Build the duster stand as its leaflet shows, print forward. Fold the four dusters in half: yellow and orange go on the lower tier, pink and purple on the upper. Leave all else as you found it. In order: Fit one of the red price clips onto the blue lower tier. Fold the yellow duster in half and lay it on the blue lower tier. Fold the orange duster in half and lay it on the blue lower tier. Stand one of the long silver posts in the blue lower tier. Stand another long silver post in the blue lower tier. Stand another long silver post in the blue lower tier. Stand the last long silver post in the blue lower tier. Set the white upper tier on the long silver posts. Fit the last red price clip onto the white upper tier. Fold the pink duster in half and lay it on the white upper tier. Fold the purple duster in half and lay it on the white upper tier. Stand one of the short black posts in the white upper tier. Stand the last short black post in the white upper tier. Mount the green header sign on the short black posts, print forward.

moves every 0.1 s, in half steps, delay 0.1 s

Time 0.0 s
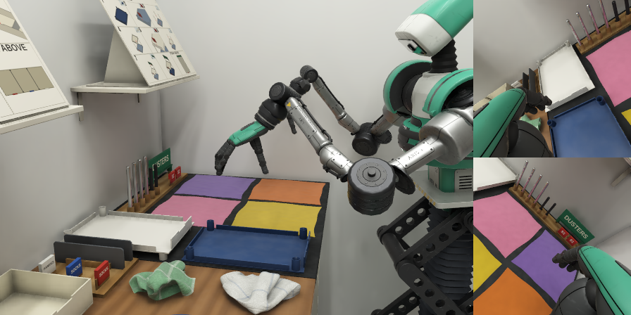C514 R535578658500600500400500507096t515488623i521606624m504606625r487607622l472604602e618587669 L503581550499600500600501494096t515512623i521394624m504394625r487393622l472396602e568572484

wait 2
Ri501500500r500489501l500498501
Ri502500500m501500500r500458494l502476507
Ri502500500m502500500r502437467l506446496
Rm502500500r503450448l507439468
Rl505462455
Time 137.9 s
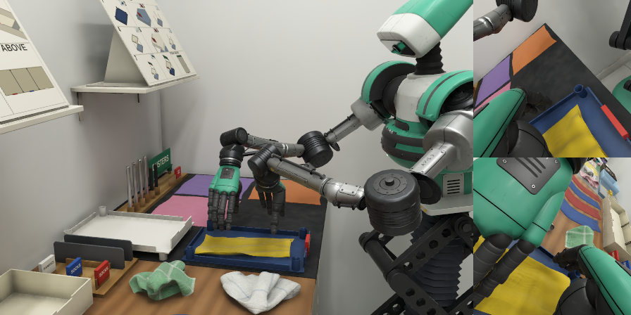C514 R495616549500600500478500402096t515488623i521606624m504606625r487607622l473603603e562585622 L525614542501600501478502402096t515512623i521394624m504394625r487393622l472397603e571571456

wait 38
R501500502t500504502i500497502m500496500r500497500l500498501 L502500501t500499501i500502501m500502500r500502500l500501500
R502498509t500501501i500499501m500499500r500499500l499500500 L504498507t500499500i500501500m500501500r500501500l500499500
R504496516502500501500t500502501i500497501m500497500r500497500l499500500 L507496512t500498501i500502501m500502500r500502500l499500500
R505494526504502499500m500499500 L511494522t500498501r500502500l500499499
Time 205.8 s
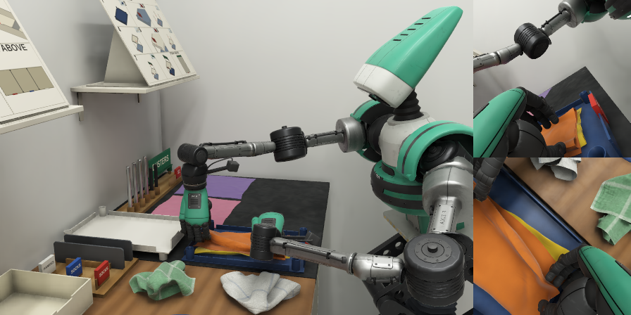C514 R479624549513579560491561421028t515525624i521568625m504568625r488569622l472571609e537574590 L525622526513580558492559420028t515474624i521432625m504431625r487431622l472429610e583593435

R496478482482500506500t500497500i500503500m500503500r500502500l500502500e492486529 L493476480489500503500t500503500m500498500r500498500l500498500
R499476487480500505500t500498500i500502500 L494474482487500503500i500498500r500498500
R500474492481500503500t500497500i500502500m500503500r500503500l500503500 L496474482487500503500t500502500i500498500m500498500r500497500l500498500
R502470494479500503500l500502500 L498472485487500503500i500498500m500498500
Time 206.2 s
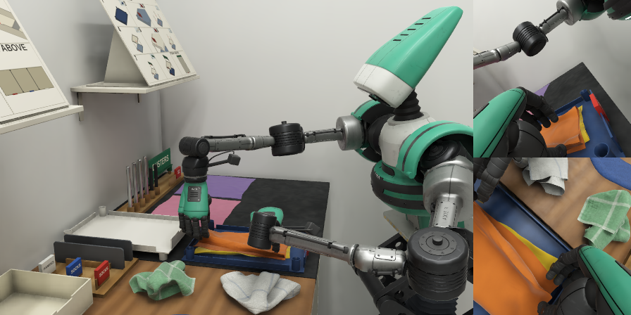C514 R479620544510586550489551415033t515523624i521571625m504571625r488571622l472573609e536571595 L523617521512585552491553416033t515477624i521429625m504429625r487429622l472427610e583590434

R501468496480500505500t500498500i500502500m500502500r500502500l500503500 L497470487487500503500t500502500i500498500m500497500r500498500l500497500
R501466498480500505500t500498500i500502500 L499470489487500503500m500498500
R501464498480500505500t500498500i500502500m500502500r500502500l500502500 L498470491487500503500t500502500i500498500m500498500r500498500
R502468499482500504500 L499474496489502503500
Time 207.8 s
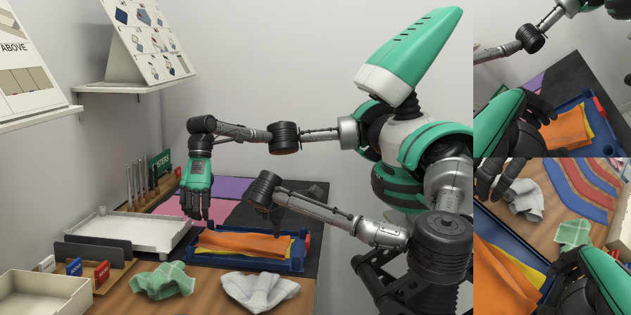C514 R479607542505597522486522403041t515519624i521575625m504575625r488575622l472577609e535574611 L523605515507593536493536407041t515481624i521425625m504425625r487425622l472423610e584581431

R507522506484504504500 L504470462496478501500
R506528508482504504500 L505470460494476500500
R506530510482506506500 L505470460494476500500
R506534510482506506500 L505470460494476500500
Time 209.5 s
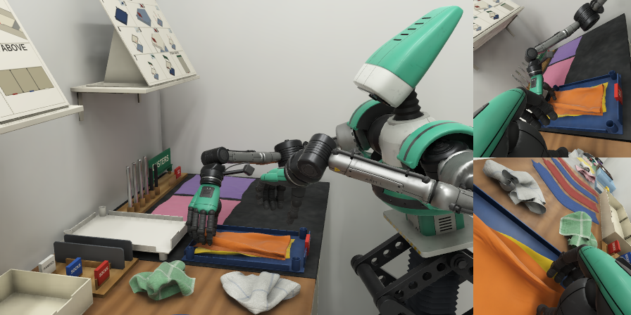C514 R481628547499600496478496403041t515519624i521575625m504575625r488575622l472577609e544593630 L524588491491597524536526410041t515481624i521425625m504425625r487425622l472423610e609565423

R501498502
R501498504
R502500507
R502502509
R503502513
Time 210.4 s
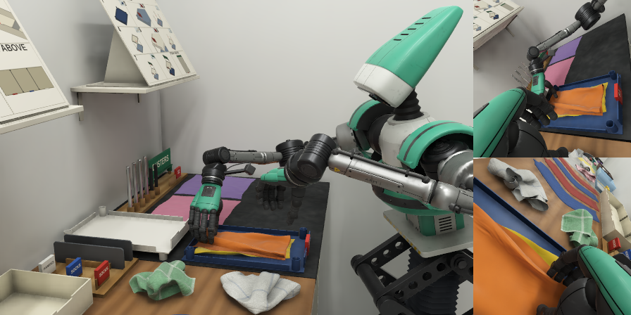C514 R482629551499600496478496403041t515519624i521575625m504575625r488575622l472577609e545593633 L524588491491597524536526410041t515481624i521425625m504425625r487425622l472423610e609565423

R504504509
R502508507
R501510504
R499508502
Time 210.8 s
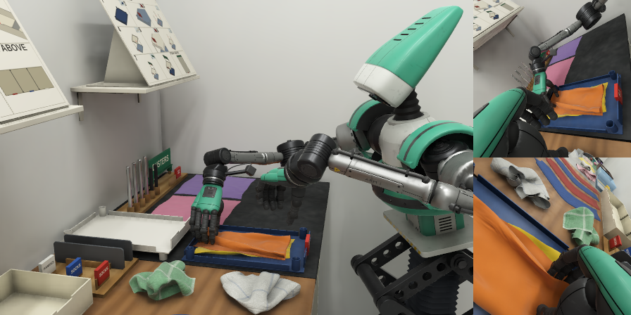C514 R483630553499600496478496403041t515519624i521575625m504575625r488575622l472577609e546594635 L524588491491597524536526410041t515481624i521425625m504425625r487425622l472423610e609565423

R499508502t500499500
L500498500500498500500
Rt500498501
hold
hold
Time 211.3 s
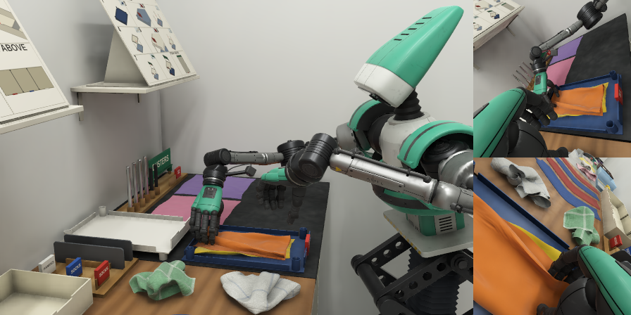C514 R483630553499600496478496403040t515520624i521575625m504575625r488575622l472577609e546594635 L525588491490597524537526411041t515481624i521425625m504425625r487425622l472423610e609565423

R501502498t500497500
R500496494
R500486492
R500474492
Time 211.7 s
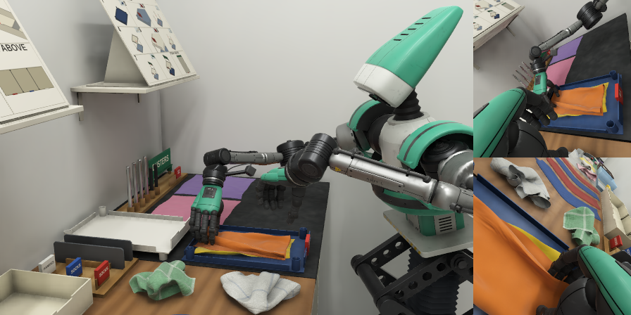C514 R483630552499600497478497403043t515517624i521575625m504575625r488575622l472577609e546594634 L524588491490597524537526411041t515481624i521425625m504425625r487425622l472423610e609565423

R504468493t500501500
R505468497
R506476502
R503482503
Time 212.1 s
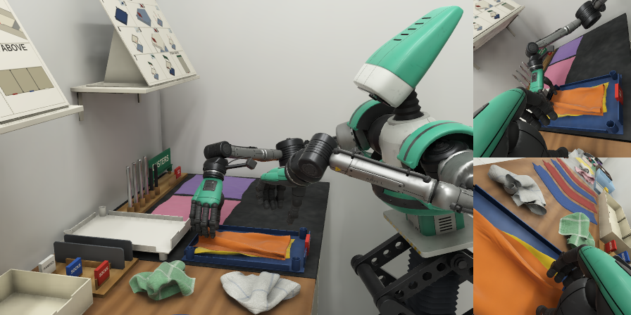C514 R483624551499600496478496403042t515518624i521575625m504575625r488575622l472577609e545592634 L524587491490597524537526411041t515481624i521425625m504425625r487425622l472423610e609565423

R502490501
hold
hold
hold
R504500501
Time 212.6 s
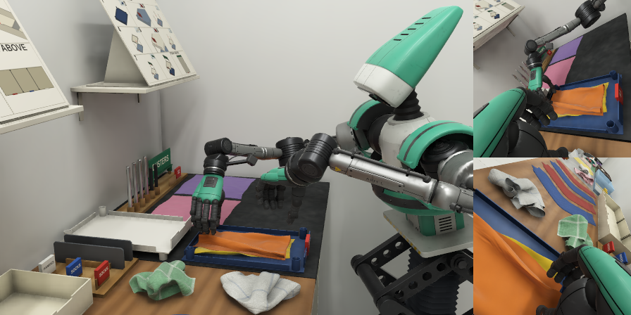C514 R483622551499600496478496403042t515518624i521575625m504575625r488575622l472577609e545592634 L524588491490597524537526411041t515481624i521425625m504425625r487425622l472423610e609565423

R508502502
R512506503
R512508501
R512512501
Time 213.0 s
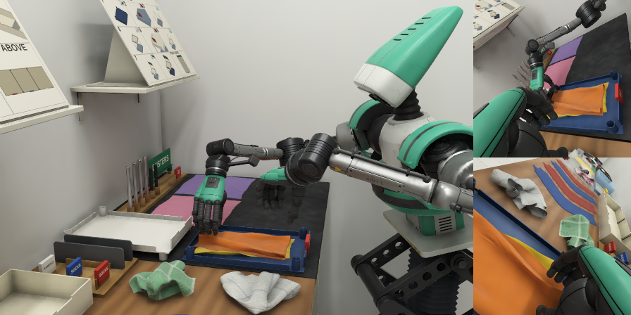C514 R485623552499600496478496403042t515518624i521575625m504575625r488575622l472577609e546592635 L524588491490597524537526411041t515481624i521425625m504425625r487425622l472423610e609565423

R510514501
R507518504
R503520505
R501522504
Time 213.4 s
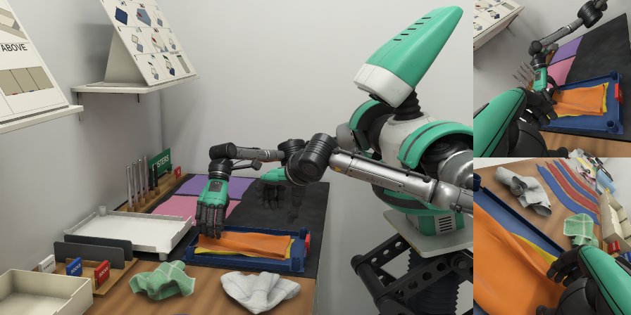C514 R487626552499600496478496403042t515518624i521575625m504575625r488575622l472577609e547594637 L524588491490597524537526411041t515481624i521425625m504425625r487425622l472423610e609565423

R501520502
R501518502
R501514502
R499510502
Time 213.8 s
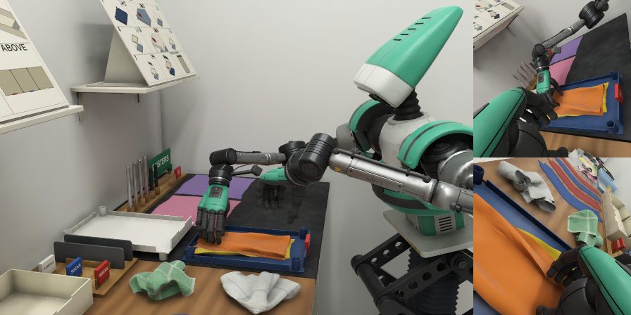C514 R487630553499600496478496403042t515518624i521575625m504575625r488575622l472577609e548595637 L524588491490597524537526411041t515481624i521425625m504425625r487425622l472423610e609565423

R499510502e499498504
hold
hold
hold
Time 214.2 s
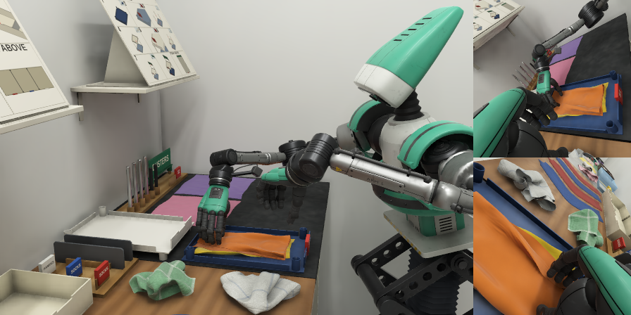C514 R487630553499600496478496403041t515519624i521575625m504575625r488575622l472577609e548595637 L525587491490597524537526411041t515481624i521425625m504425625r487425622l472423610e609565423

hold
Rt500496500i500503500m500504500r500503500l500503500
R501508498t500489500i500510500m500510500r500509500l501506500
R499508496t500481500i500518500m500518500r500514500l500513499
R500508494t500474499i500524499m500523499r500517500l500516497
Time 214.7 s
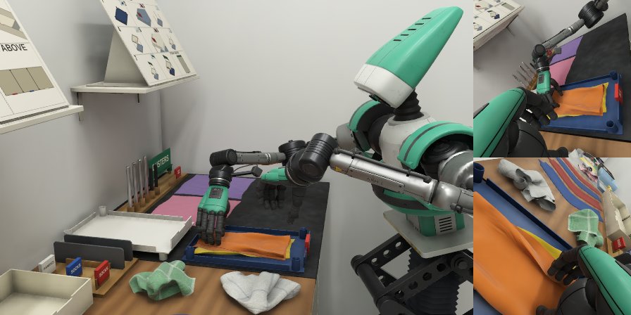C514 R487631553499600497478496403051t515516624i521581625m504581625r488581622l473582609e548595637 L525587491490597524537526411041t515481624i521425625m504425625r487425622l472423610e609565423

R499508496t501469497i500523498m500526498r500516499l500516495
R499508496t501469492i500514498m500528496r500514500l500513494
R499506496i500505499m500510499r500509500
R500502494t501491495i500499500m500497501r500507500 L500500500
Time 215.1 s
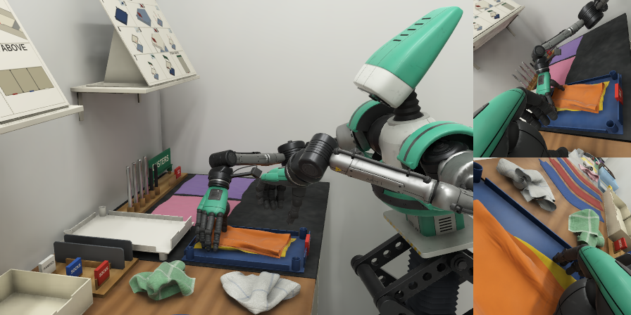C514 R487631551499600497478497403096t515480620i521607624m504614623r488602622l472602604e547595636 L524588491490597524537526411041t515481624i521425625m504425625r487425622l472423610e609565423

R500498494t501500499l500501500
R498496493t500508504m500495502
R498496493t501511506
R500494494t501510505l500501500
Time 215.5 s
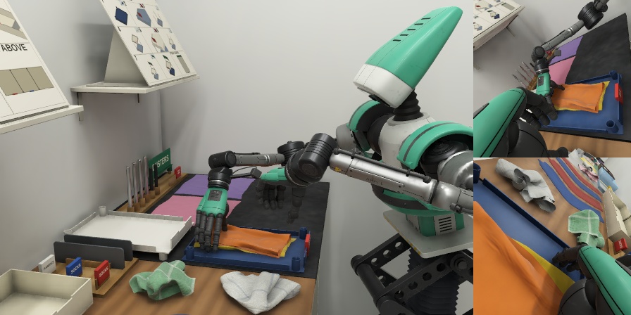C514 R486631550499600496478496403096t516479619i521606624m504607625r488606622l472604602e547595635 L524588491490597524537526411041t515481624i521425625m504425625r487425622l472423610e609565423

R500492494t499508503m500499500
R499490496t498506502
R499488498
R499482498t499500500
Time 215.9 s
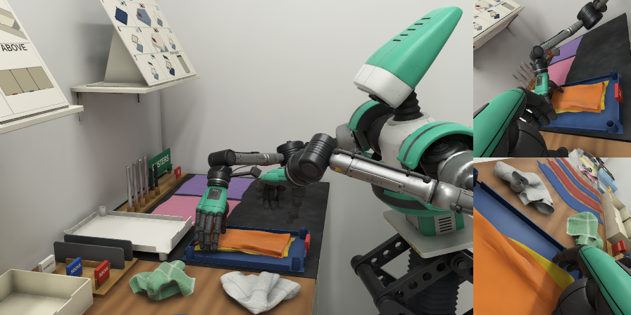C514 R486630549499600496478496403096t515488623i521606624m504606625r488606622l472603603e546595634 L524588491490597524537526411041t515481624i521425625m504425625r487425622l472423610e609565423

R501474498t500499500
R500466500t500506501i500492502m500497500r500498500l500497502
R502458501t500511501i500486501m500492500r500492500l500493504
R502454501t500514501i500484501m500488500r500488500l500490505
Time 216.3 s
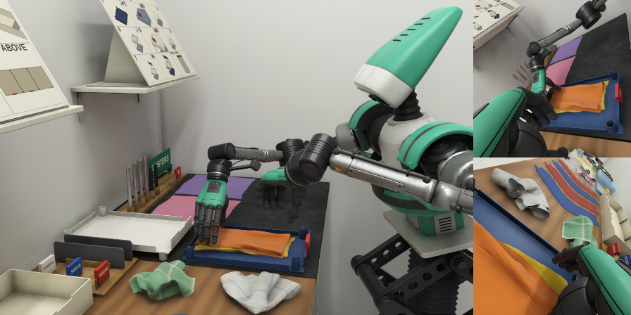C514 R486624549499600496478496403096t515491624i521601625m504604625r488605622l472601604e545593634 L524588491490597524537526411041t515481624i521425625m504425625r487425622l472423610e609565423

R500450500i500488500m500488500r500489500l500490504
R500454500i500495500m500488500r500489500l500492503
R500470500i500497500m500495500r500495500l500496501
Rt500502498m500495500r500495500l500498500
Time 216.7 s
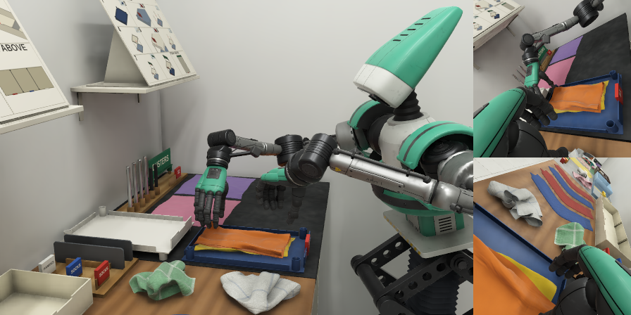C514 R486614549499600496478496403069t515504626i521587625m504589625r488590622l472589609e544589634 L524588491490597524537526411041t515481624i521425625m504425625r487425622l472423610e609565423

Rt500498500i500498500m500499500r500497500l500499500
Rt500504500i500496500m500496500
R502500501t500504500i500499500r500497500l500499500
R503500503t500503500m500498500r500498500
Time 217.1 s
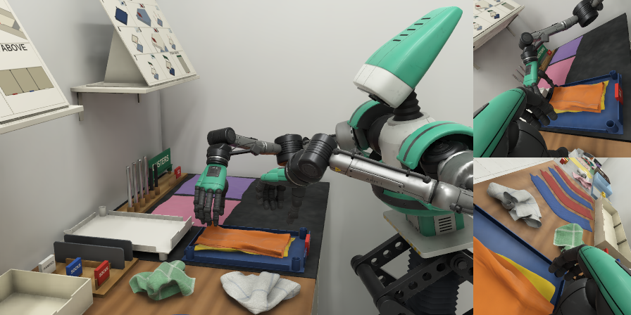C514 R486614549499600496478496403064t515505625i521584625m504586625r488587622l472588609e543589634 L524588491490597524537526411041t515481624i521425625m504425625r487425622l472423610e609565423

R505500505502500501500t500504500i500499500m500497500r500497500l500497500
R506504508t500501500m500499500
R506508510t500506500i500496500m500498500r500495500l500495500
R509516515502500499500t500503500i500496500m500496500
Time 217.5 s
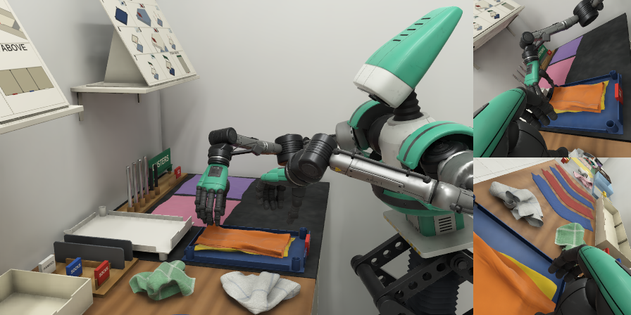C514 R487615550499600497478497402059t515509625i521583625m504583625r488583622l472585609e544589635 L524588491490597524537526411041t515481624i521425625m504425625r487425622l472423610e609565423

R510524517t500504500i500495500m500495500r500495500l500495500
R510532515502500499500t500504500i500495500m500495500r500496500
R510536515i500496500m500495500r500496500l500497500
R509538513502500501500t500504500e512508516
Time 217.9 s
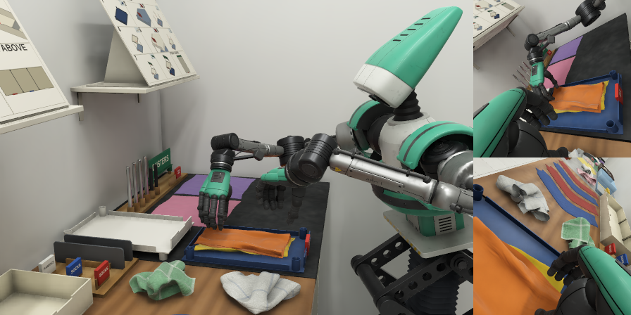C514 R489620553500600499478499402048t515514625i521577625m504578625r488578622l472579609e546591637 L524588491490597524537526411041t515481624i521425625m504425625r487425622l472423610e609565423

R508536510t500502500m500499500
R506534508t500507499i500496500m500498500
R505528503t500502500i500499500m500499500
R501516502i500501500m499500500
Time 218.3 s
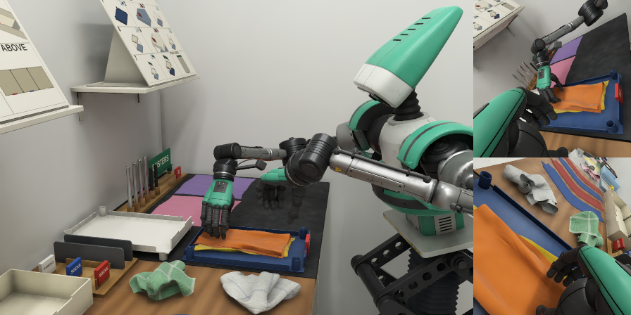C514 R490627555499600499478499402040t515519624i521573625m504575625r488576622l472578609e548593640 L524588491490597524537526411041t515481624i521425625m504425625r487425622l472423610e609565423

Ri500502500m500501500
hold
hold
R500506500
R500512500
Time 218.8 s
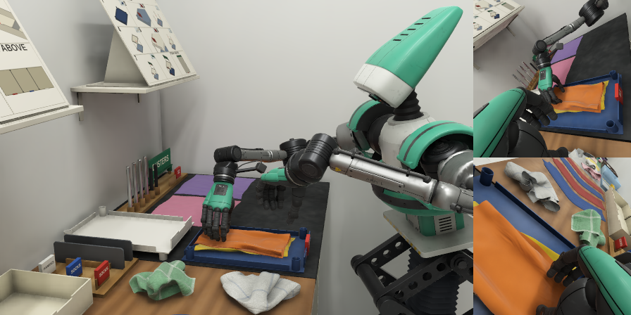C514 R490629555499600499478499402042t515519625i521575625m504575625r488576622l472578609e549594640 L524588491490597524537526411041t515481624i521425625m504425625r487425622l472423610e609565423

R500516500
R500514500
hold
hold
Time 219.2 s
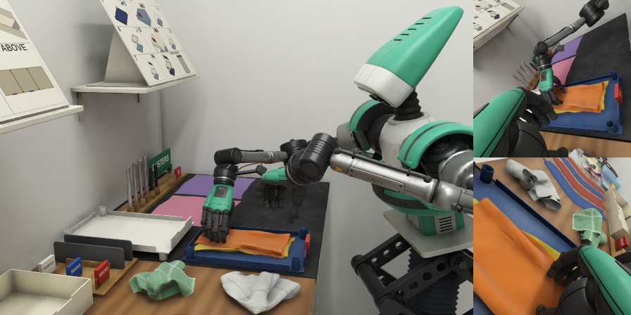C514 R490630555499600499478499402042t515518625i521575625m504575625r488576622l472578609e549595640 L525587491490597524537526411041t515481624i521425625m504425625r487425622l472423610e609565423

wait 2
R501512498
R501512496
R502512494501498498500m499500500
R503512490499496498500
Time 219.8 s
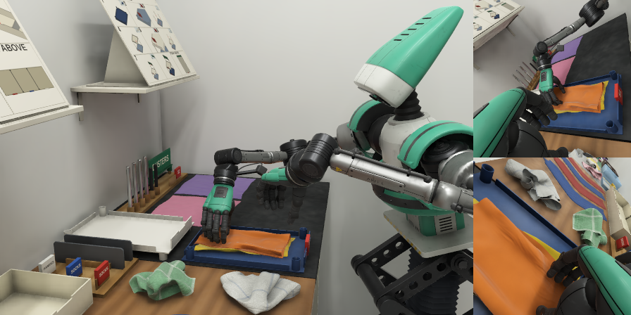C514 R490630555499600500478499402043t515517625i521575625m504575625r488576622l472578609e549595640 L525588491490597524537526411041t515481624i521425625m504425625r487425622l472423610e609565423

R504512486498494499500t501502499m500501500
R504512485
R504512485500496500500t502503500i500502501
R504512485501494498500t502503500m500501501
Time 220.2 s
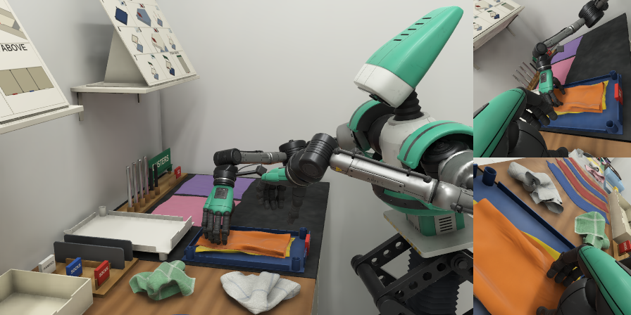C514 R491631553499600499481499402043t514517624i521574625m504575625r488576622l472578609e548595638 L525588491490597524537526411041t515481624i521425625m504425625r487425622l472423610e609565423

R504512485501494498500t502503500
R504512485500494500500t502503500i501503500m500501501
R504512486500496500500
R503512488501496498500
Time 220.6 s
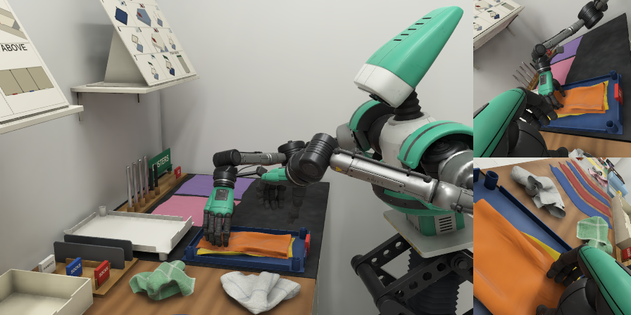C514 R491630550499600499485499401041t515518624i521574626m504574625r488576622l472578609e547595636 L525588491490597524537526411041t515481624i521425625m504425625r487425622l472423610e609565423

R503512490m500502500
R502512492
hold
Rt500502501
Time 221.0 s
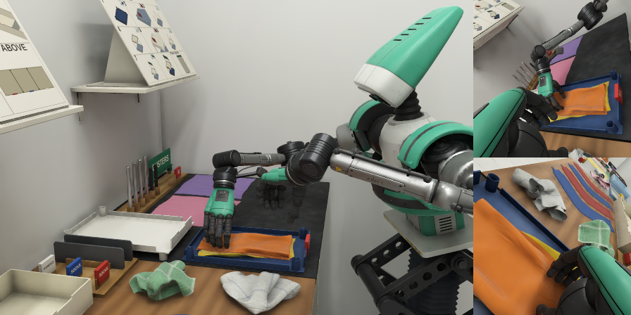C514 R492631547499600499486499401041t515519624i521575625m504575625r488576622l472578609e546595634 L525588491490597524537526411041t515481624i521425625m504425625r487425622l472423610e609565423

Rm500501501
hold
R500510500
R500498500
R502484501i500501500
R501460502t500501500
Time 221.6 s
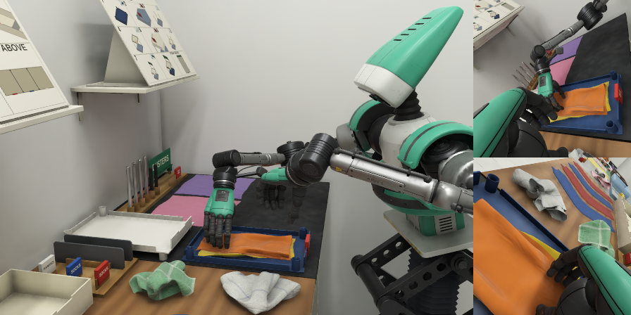C514 R492630547499600500486500401042t515520625i521576625m504576626r488576622l472578609e546595634 L525588491490597524537526411041t515481624i521425625m504425625r487425622l472423610e609565423

R500438508t500499500i500499500m500499500
R502432515t500498499m500499499
R502434523
R500436531e499468520
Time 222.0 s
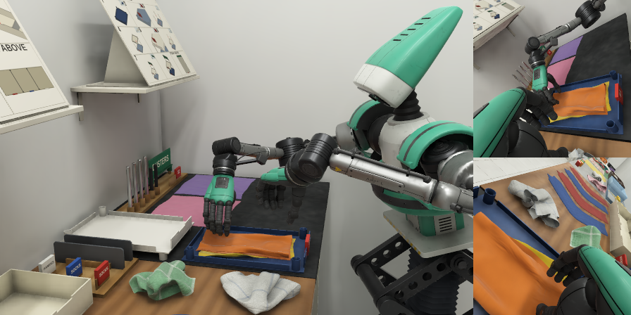C514 R492620549499600499486499401041t515520625i521576625m504576626r488576622l472578609e545591635 L524587491490597524537526411041t515481624i521425625m504425625r487425622l472423610e609565423

R501440535
R501450533
R502464525
R500482515
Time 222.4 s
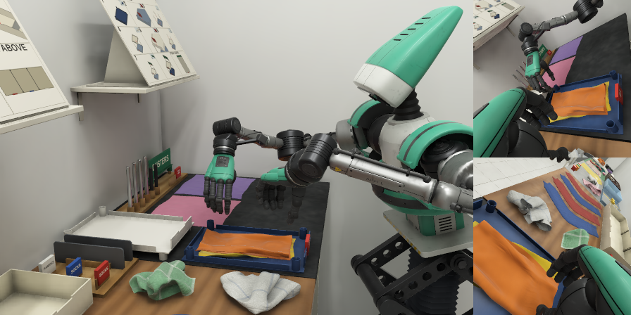C514 R492607555499600499486499401042t515519624i521576625m504575625r488576622l472578609e545586639 L524588491490597524537526411041t515481624i521425625m504425625r487425622l472423610e609565423

hold
hold
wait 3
Rt500497501i500504501m500502501r500499499
Rt500487502i500510502m500510502r500486494l501494500
